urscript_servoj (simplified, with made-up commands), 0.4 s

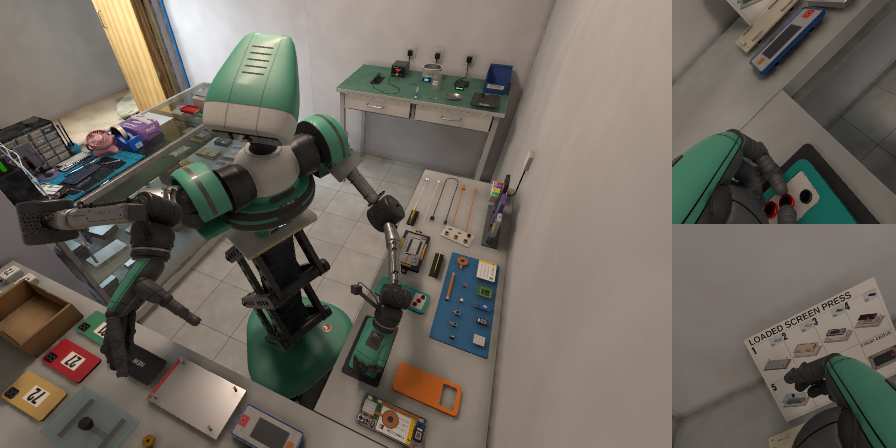R joints 69 113 -31 139 68 -89 149, 382 -433 408, 84 2 -55, -9 -98 -17, 96, tips 15 -12 123, 21 106 124, 4 106 125, -13 107 122, -28 104 102. L joints 56 12 -59 74 67 -64 -31, 509 -78 11, 0 0 -100, -22 97 0, 4, tips 18 -33 107, 19 -58 108, 7 -45 63, -10 -43 56, -22 -42 51. Torso joints 297. Base. Camera 764 -399 893, -55 49 -68, 68 74 -2
right: servoj([1.2054, 1.9646, -0.5426, 2.4338, 1.1869, -1.5545, 2.6007])
right: rq_move(0)
right: set_thumb([0.015, -0.012, 0.123])
right: set_index([0.021, 0.106, 0.124])
right: set_middle([0.004, 0.106, 0.125])
right: set_ring([-0.013, 0.107, 0.122])
right: set_little([-0.028, 0.104, 0.102])
left: servoj([0.9720, 0.2178, -1.0308, 1.2974, 1.1621, -1.1197, -0.5484])
left: rq_move(245)
left: set_thumb([0.018, -0.033, 0.107])
left: set_index([0.019, -0.058, 0.108])
left: set_middle([0.007, -0.045, 0.063])
left: set_ring([-0.010, -0.043, 0.056])
left: set_little([-0.022, -0.042, 0.051])
set_torso([0.297])
set_base([0.000, 0.000, 0.0000])

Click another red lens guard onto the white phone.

right: servoj([1.1993, 1.9587, -0.5432, 2.4275, 1.1814, -1.5538, 2.5994])
left: servoj([0.9566, 0.2065, -1.0363, 1.2623, 1.1591, -1.0957, -0.5757])
left: rq_move(255)
left: set_thumb([0.018, -0.039, 0.103])
left: set_index([0.020, -0.049, 0.104])
left: set_ring([-0.010, -0.042, 0.056])
set_base([0.000, 0.000, -0.0004])
